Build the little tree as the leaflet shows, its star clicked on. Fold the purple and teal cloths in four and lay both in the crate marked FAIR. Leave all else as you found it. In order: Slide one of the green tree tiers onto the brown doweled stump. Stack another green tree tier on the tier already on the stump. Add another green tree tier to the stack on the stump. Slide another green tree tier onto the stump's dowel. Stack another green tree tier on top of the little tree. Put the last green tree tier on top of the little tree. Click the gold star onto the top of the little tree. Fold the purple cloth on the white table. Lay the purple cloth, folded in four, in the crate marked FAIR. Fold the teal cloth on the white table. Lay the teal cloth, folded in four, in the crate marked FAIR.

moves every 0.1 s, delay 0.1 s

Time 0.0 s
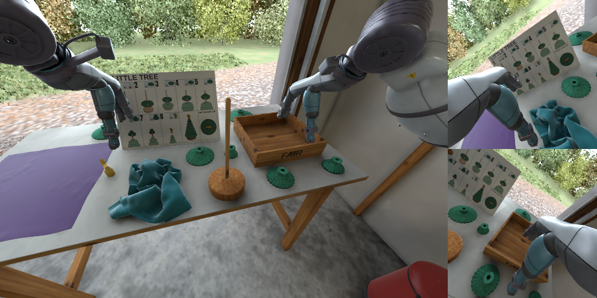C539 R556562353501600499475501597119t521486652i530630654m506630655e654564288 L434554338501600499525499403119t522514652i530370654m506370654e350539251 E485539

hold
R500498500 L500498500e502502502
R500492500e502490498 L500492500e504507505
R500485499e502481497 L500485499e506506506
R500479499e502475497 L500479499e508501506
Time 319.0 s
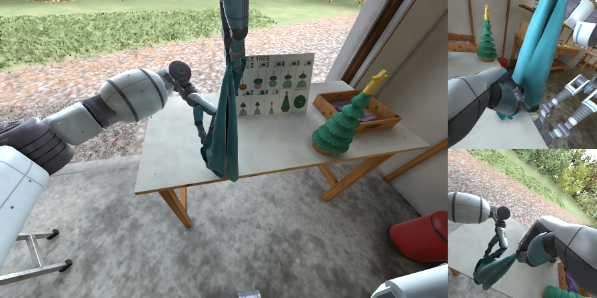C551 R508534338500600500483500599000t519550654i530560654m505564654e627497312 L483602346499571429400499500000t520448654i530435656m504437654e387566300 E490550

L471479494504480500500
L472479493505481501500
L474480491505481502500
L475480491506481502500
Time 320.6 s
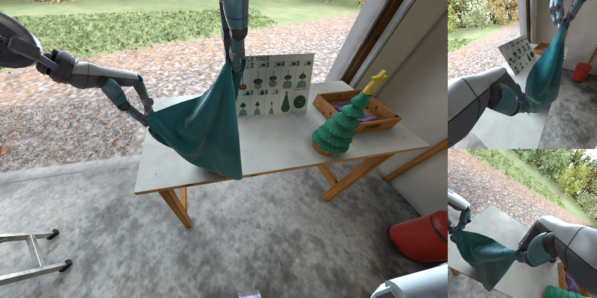C551 R508534338500600500483500599000t519550654i530560654m505564654e627497312 L445567332534592480453498412000t520448654i531434656m505439653e338540239 E490550

L484473490504483509500
L484473490504483509500
L484473490504483509500
L484473489503483510500
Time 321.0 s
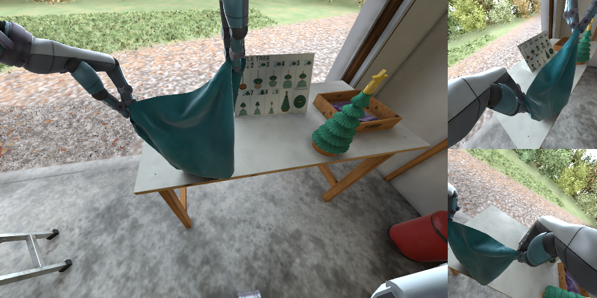C551 R508534338500600500483500599000t519550654i530560654m505564654e627497312 L438556329525596492475498403000t520448654i531434656m505440653e336532231 E490550

L484472490503483510500
L485471491502483510500
L486471493501483510500e503480506
L487470494501484511500
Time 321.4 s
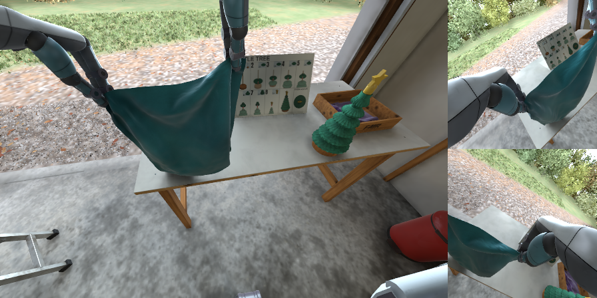C551 R508534338500600500483500599000t519550654i530560654m505564654e627497312 L432546326515599499496499400000t520448654i531434656m505440653e336526230 E490550

L489472495500486510500
L490476495499488509500
L492481497499490507500
L494485498499493506500
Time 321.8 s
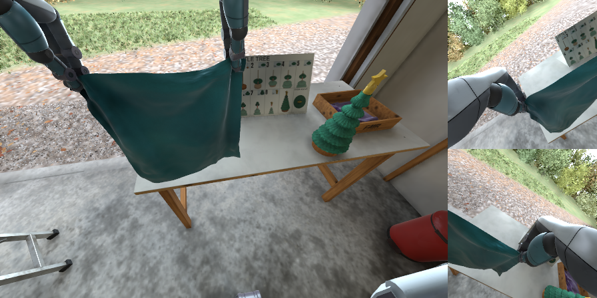C551 R508534338500600500483500599000t519550654i530560654m505564654e626497312 L427536324504600501514500401000t520448654i531434656m505440653e338520235 E490550

L497492499499496504500
hold
hold
hold
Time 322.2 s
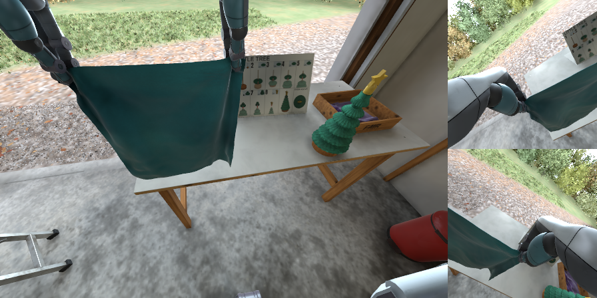C551 R508534338500600500483500599000t519550654i530560654m505564654e627497312 L426534323500600500518500402000t520448654i531434656m505440653e339518237 E490550

hold
hold
hold
hold
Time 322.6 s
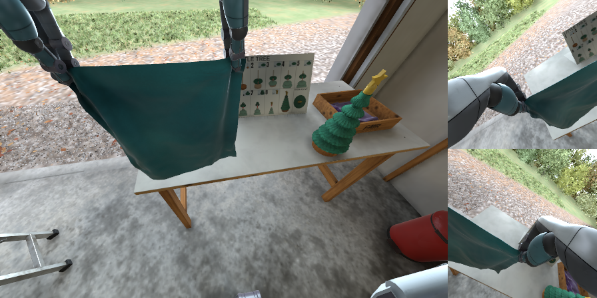C551 R508534338500600500483500599000t519550654i530560654m505564654e627497312 L426534323500600500517500402000t520448654i531434656m505440653e339518237 E490550

hold
hold
hold
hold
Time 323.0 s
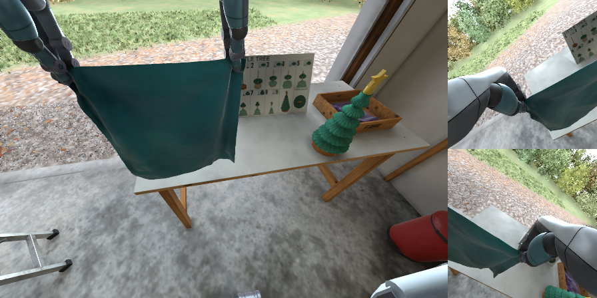C551 R508534338500600500483500599000t519550654i530560654m505564654e627497312 L426534323500600500517500402000t520448654i531434656m505440653e339518237 E490550

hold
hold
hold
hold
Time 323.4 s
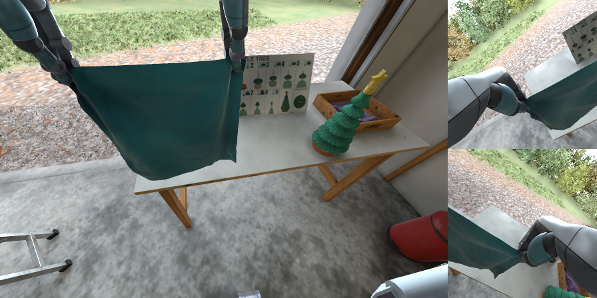C551 R508534338500600500483500599000t519550654i530560654m505564654e627497312 L426534323500600500517500402000t520448654i531434656m505440653e339518237 E490550

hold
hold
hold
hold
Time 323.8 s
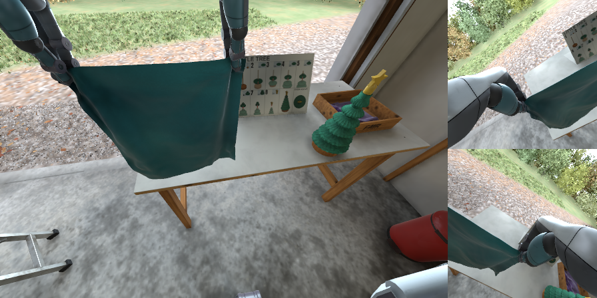C551 R508534338500600500483500599000t519550654i530560654m505564654e627497312 L426534323500600500517500402000t520448654i531434656m505440653e339518237 E490550

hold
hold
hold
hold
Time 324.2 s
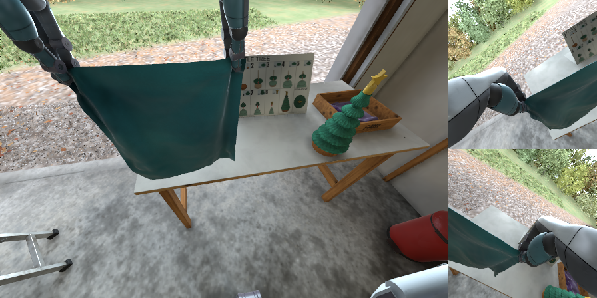C551 R508534338500600500483500599000t519550654i530560654m505564654e627497312 L426534323500600500517500402000t520448654i531434656m505440653e339518237 E490550

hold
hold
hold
R500501501 L500501500
R499507504 L500507504
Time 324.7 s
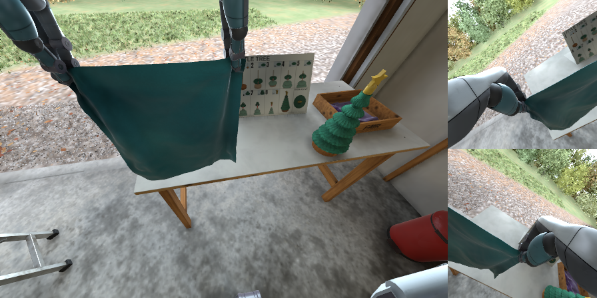C551 R508534338500600500483500599000t519550654i530560654m505564654e627497312 L426534324500600500517500402000t520448654i531434656m505440653e339518237 E490550

R499514508 L499515508
R498523514 L498524514
R497530520 L497529519e498511502
R495536525 L495536525e500512505
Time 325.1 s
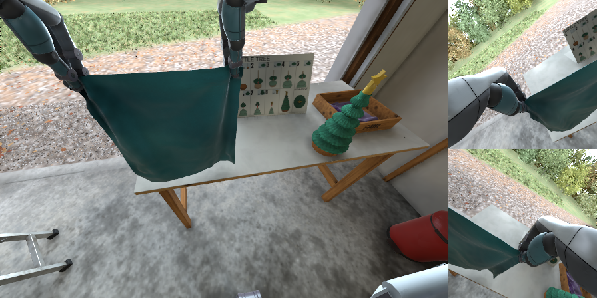C551 R507543343500600500483500599000t519550654i530560654m505564654e626502314 L426542328500600500517500402000t520448654i531434656m505440653e339521238 E490550

R494539529e497518509 L495539529e500513506
R494541532e495520510 L494542532e500515511
R494540535e495520510 L494540534e502515512
R494539537e494521510 L494540536e504515513
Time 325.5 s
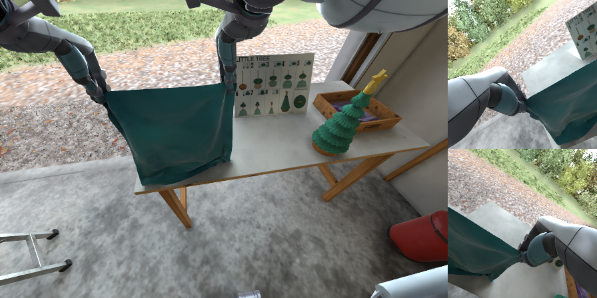C551 R505558355501600499483501599000t519550654i530560654m505564654e624510318 L424558341500600499517499402000t520448654i531434656m505440653e340527242 E490550

R493539537e493522511 L494540537
R493539537e491520511 L493539538
R492538538e491520511 L493537538
R493537539e490519511 L492538538
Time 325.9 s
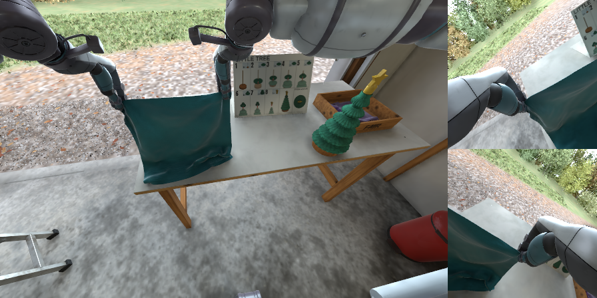C551 R502574370501600499483501598000t519550654i530560654m505564654e620518323 L421574356500600499518499402000t520448654i531434656m505440653e342532249 E490550

R493536539 L493537539
R493535541 L493536541
R492535542501500501500e485518511 L493534542
R491532543e483514511 L492532543
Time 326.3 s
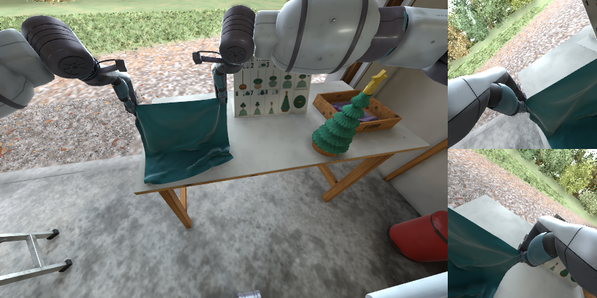C551 R499590388501600499482501598000t519550654i530560654m505564654e614525327 L418590374500600499518499402000t520448654i531434656m505440653e346538258 E490550

R492530544e482515511 L492531544
R491528544501501501500e481516511 L492528544
R492528544e479516511 L492528544
R492524544e477513511 L493523544
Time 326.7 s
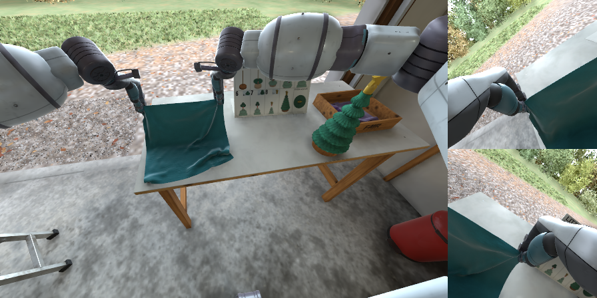C551 R496602406501600499483501599000t519550654i530560654m505564654e606532332 L415602391500600499518499402000t520448654i531434656m505440653e352543268 E490550

R492521542e477511510 L493521542
R493517540e478511509 L493517540
R493511539e477510509 L493512539
R493509534e480508507 L494508535
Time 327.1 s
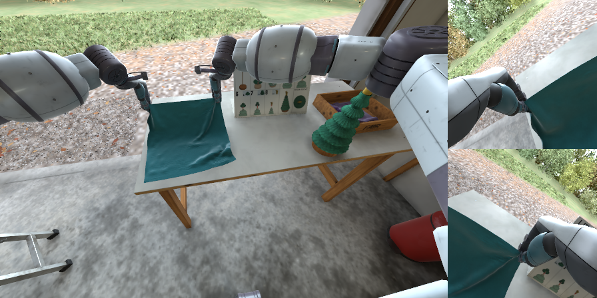C551 R494608420501600499483501598000t519550654i530560654m505564654e597536336 L412608405501600499518499402000t520448654i531434656m505440653e359546278 E490550

R494506529e482506506 L495506529
R495503523e486503504 L496503523
R497502516 L497502516
R498501509 L498500509
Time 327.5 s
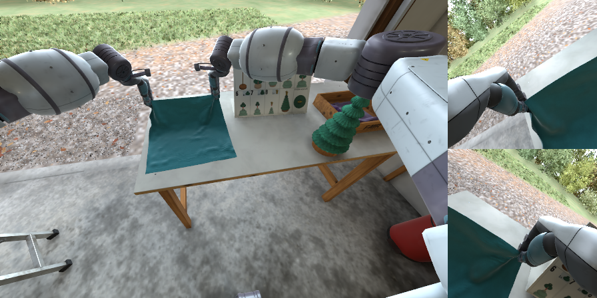C551 R492610430501600500483500599000t519550654i530560654m505564654e590537338 L410610415500600500518500402000t520448654i531434656m505440653e365548284 E490550

hold
hold
hold
L500500500
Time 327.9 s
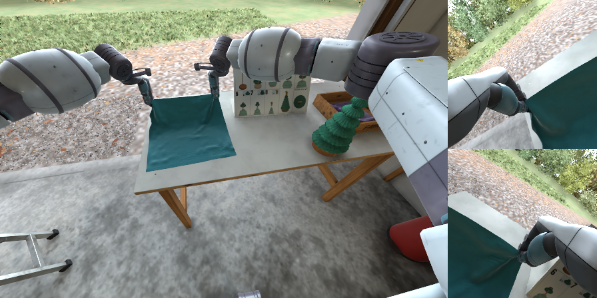C551 R492610430500600500483500599000t519550654i530560654m505564654e589538338 L410610416500600500518500402000t520448654i531434656m505440653e365548285 E490550

hold
R501498496 L501499496
R502495489 L502496488
R503492480500499500500 L503492478
R504488472 L504488469500499500500
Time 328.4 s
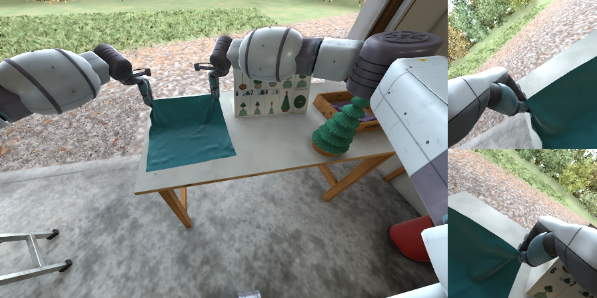C551 R492609426501600500482500598000t519550654i530560654m505564654e593537337 L411609411500600500518500402000t520448654i531434656m505440653e362547281 E490550

R505486464500498500500e523490492 L506487460500498500500e479491475
R506486458e526488490 L507486453e478489473
R507490453500498500500e527490489 L508489449499498500500
R508496451e526496489 L509496447
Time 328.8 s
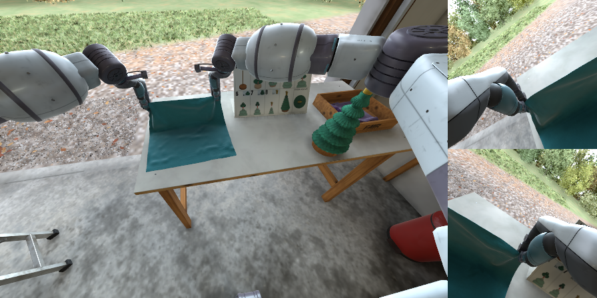C551 R494604410500600501480499598000t519550654i530560654m505564654e603533334 L413604394500600501520501402000t520448654i531434656m505440653e353544271 E490550

R509503451499499500500e524500489 L510505448
R510512452e523503489 L509513449
R510521452e522507489 L510520451
R510529453e517512491 L510528452
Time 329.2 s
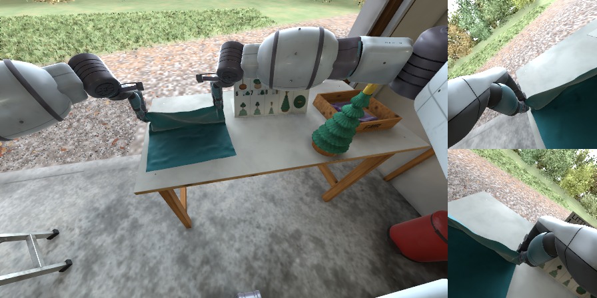C551 R498608391500600501479499598000t519550654i530560654m505564654e613534329 L417608373500600501521501402000t520448654i531434656m505440653e346545259 E490550

R510532455e516515491 L510532454
R509535457e514517492 L510535456
R509536461e510519493 L509535461
R507536465e509519494 L508535466
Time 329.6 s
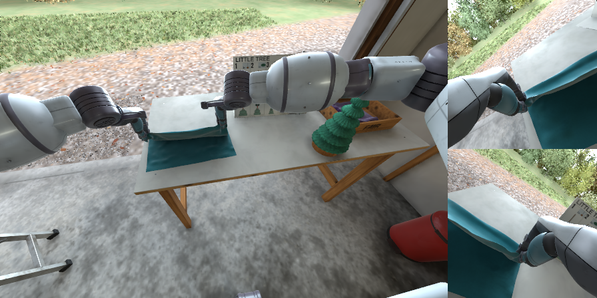C551 R501619375500600501479499598000t519550654i530560654m505564654e619541326 L421619357500600500521500402000t520448654i531434656m505440653e343550250 E490550

R507531471e506516495 L506532471
R505527476 L505528476
R503520483t506533485i498481491m501491495 L504520483t505466484i498523489m502506496
R503515488t504514494i499496497m501501498 L502514488t503486493i499508496m501495499
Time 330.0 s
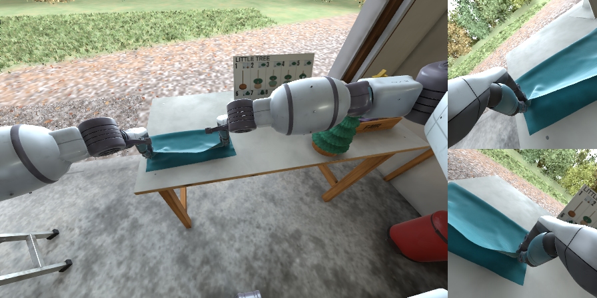C551 R504631364500600501479499598000t519550654i530560654m505564654e621547324 L423631346500600500521500402000t520448654i531434656m505440653e341555245 E490550

R502509492t503493499i500512501m501513500 L501508492t501509499i500489500m501486501
R501505495t503485500i500513500m501515500 L501505494t502517500i500486500m500485501
R501501497t504482501i499521501m500514501 L501502496t502519500i499485499m500485501
R501500497t501489501i500513500m500507501 Lt500511500i500493499m500492500
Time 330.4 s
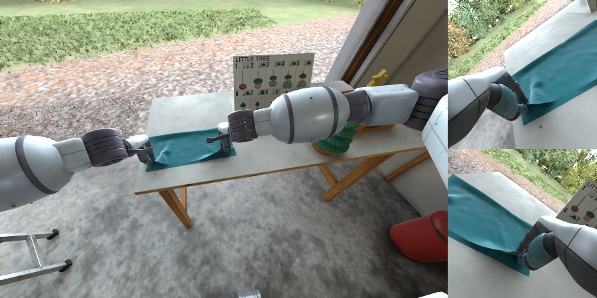C551 R504634361500600500479500598013t521541653i530572655m506577654e621549323 L424634343500600500521500402015t521459653i530423655m506424654e341556244 E490550

R501500497t500497500i500505500m500502501 L501500497t500503500m500497500
R501500496 L501499495i500501500
R501499493m500499500 L502499492
R502498490 L502498490
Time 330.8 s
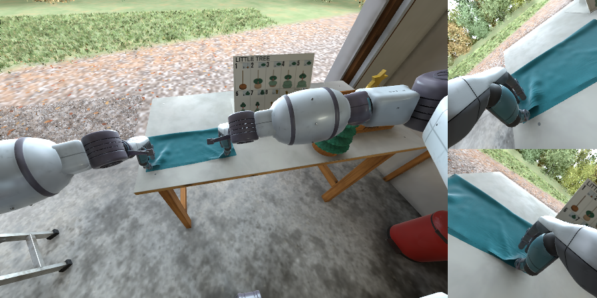C551 R505634359500600500479500598026t522535653i530581655m506581655e622549322 L424634341500600500521500402026t522465653i530419654m506419654e341556242 E490550

R503498488e503497498 L503498489
R503498487 L503497488
R502497488 L503498488
R502498490 L502499490
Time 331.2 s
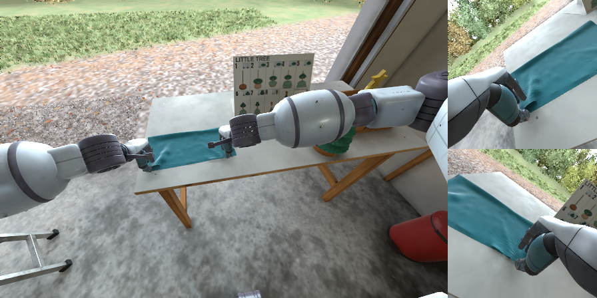C551 R506634354500600500479500598026t522535653i530581655m506581655e623549322 L425633336500600500521500402025t522465653i530419654m506419654e340556240 E490550

R501498494 L501499494
hold
R500500500
L500500500
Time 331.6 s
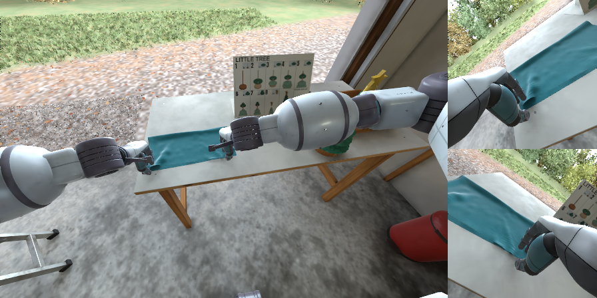C551 R506633352500600500479500598026t522535653i530581655m506581655e624549321 L426633335500600500521500402025t522465653i530419654m506419654e340556239 E490550

hold
Rt500499500i500501500m500502500 Lt500502500i500497500m500498500
R497496502500497500500t500495500i500505500m500505500 L503497501500503500500t500506500i500494500m500494500
R493492505500493500500t500492500i500508500m500508500 L506493502500506500500t500509500i500491500m500491500
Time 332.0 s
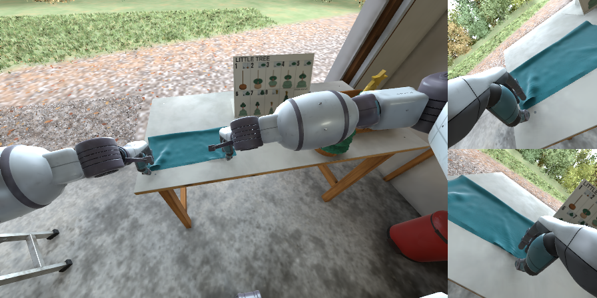C551 R505632353500600500477500597032t522532653i530584655m506584655e624549321 L426632335500600500518500402033t521469653i530415654m506415654e340556239 E490550

R488488508500490500500t500490500i500510500m500510500 L509488504500510500500t500510500i500490500m500490500
R485485509500487500500t500492500e496486504 L510485505500513500500e499489501
R482482511500484500500i500504500e495482505 L513482506500516500500e499487502
R480480513500482500500t500498500 L515480506500518499500e499488502
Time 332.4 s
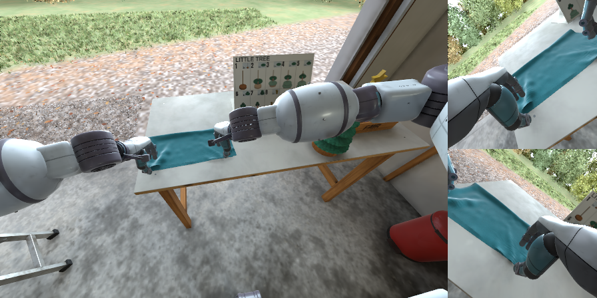C551 R500627356500600500461500592049t521523653i530592655m506593655e622544323 L430627337499600500502500400050t521477653i530407654m505407654e339552240 E490550

R478483515500480500500 L516483507500519499500e500490504
R478485518500480501500 L515486508500520500500
R478489520500480501500 L515490508500520500500
R478493521500480501500 L515493508500520499500
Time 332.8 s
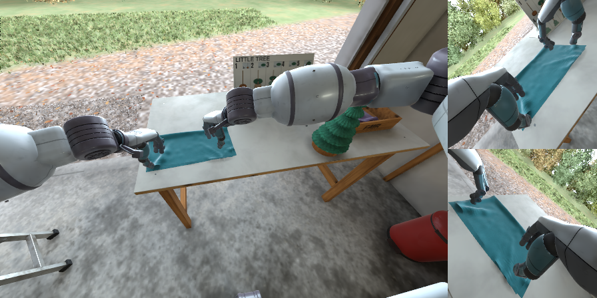C551 R490621364501600500435501576050t521523653i530593655m506593655e618538326 L437621340499600500472500404050t521477653i530407654m506406654e340548243 E490550

R478497522500480501500e482488510 L514497507500520499500
R478499522500480501500 L514499508500520499500
R478500522500480500500 L513500508500520500500
R478500523500480500500 L514501508500520500500
